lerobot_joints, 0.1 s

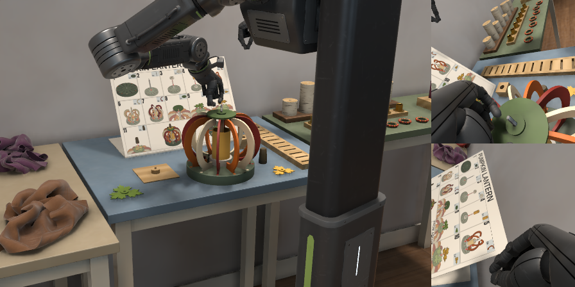R joints 81 64 -96 86 99 -40 -20, 574 -328 1111, 0 0 -100, 82 58 0, 0, tips 13 37 104, 20 44 105, 5 42 106, -8 35 51, -18 34 46. L joints 49 37 -84 116 51 -52 20, 354 -3 1009, -19 -2 -98, -47 88 7, 21, tips 13 -16 90, 14 -63 91, 5 -37 61, -8 -34 55, -18 -33 49. Torso joints 930. Base. Camera -823 1020 1472, 71 -61 -35, -65 -76 1
{"right_j1.pos": 80.9, "right_j2.pos": 64.1, "right_j3.pos": -95.8, "right_j4.pos": 86.0, "right_j5.pos": 99.1, "right_j6.pos": -39.9, "right_j7.pos": -19.6, "right_grip.pos": 0, "right_thumb_x.pos": 12.9, "right_thumb_y.pos": 36.6, "right_thumb_z.pos": 104.3, "right_index_x.pos": 20.0, "right_index_y.pos": 43.7, "right_index_z.pos": 105.3, "right_middle_x.pos": 4.8, "right_middle_y.pos": 42.0, "right_middle_z.pos": 105.6, "right_ring_x.pos": -8.5, "right_ring_y.pos": 34.8, "right_ring_z.pos": 50.8, "right_little_x.pos": -17.8, "right_little_y.pos": 33.8, "right_little_z.pos": 46.4, "left_j1.pos": 48.8, "left_j2.pos": 37.4, "left_j3.pos": -84.0, "left_j4.pos": 116.4, "left_j5.pos": 51.3, "left_j6.pos": -52.5, "left_j7.pos": 20.2, "left_grip.pos": 27, "left_thumb_x.pos": 13.2, "left_thumb_y.pos": -15.7, "left_thumb_z.pos": 90.4, "left_index_x.pos": 13.6, "left_index_y.pos": -62.7, "left_index_z.pos": 91.2, "left_middle_x.pos": 5.2, "left_middle_y.pos": -36.8, "left_middle_z.pos": 61.5, "left_ring_x.pos": -8.0, "left_ring_y.pos": -34.2, "left_ring_z.pos": 54.8, "left_little_x.pos": -18.2, "left_little_y.pos": -32.9, "left_little_z.pos": 49.5, "t1.pos": 930.3, "forward.pos": 0.0, "left.pos": 0.0, "turn_left.pos": 0.0}

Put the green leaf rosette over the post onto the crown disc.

{"right_j1.pos": 80.9, "right_j2.pos": 64.1, "right_j3.pos": -95.8, "right_j4.pos": 86.0, "right_j5.pos": 99.0, "right_j6.pos": -39.9, "right_j7.pos": -19.5, "right_grip.pos": 0, "right_thumb_x.pos": 13.1, "right_thumb_y.pos": 41.2, "right_thumb_z.pos": 102.8, "right_index_x.pos": 19.4, "right_index_y.pos": 41.5, "right_index_z.pos": 104.5, "right_middle_x.pos": 4.7, "right_middle_y.pos": 40.0, "right_middle_z.pos": 103.9, "right_ring_x.pos": -8.6, "right_ring_y.pos": 34.9, "right_ring_z.pos": 50.6, "right_little_x.pos": -18.2, "right_little_y.pos": 33.9, "right_little_z.pos": 46.4, "left_j1.pos": 51.6, "left_j2.pos": 46.6, "left_j3.pos": -85.7, "left_j4.pos": 113.9, "left_j5.pos": 68.4, "left_j6.pos": -45.8, "left_j7.pos": -3.1, "left_grip.pos": 24, "left_thumb_x.pos": 13.2, "left_thumb_y.pos": -16.1, "left_thumb_z.pos": 90.4, "left_index_x.pos": 13.2, "left_index_y.pos": -61.2, "left_index_z.pos": 91.0, "left_middle_x.pos": 5.2, "left_middle_y.pos": -36.8, "left_middle_z.pos": 61.4, "left_ring_x.pos": -8.1, "left_ring_y.pos": -33.2, "left_ring_z.pos": 55.6, "left_little_x.pos": -17.1, "left_little_y.pos": -32.8, "left_little_z.pos": 50.3, "t1.pos": 930.3, "forward.pos": 0.0, "left.pos": 0.0, "turn_left.pos": 0.0}
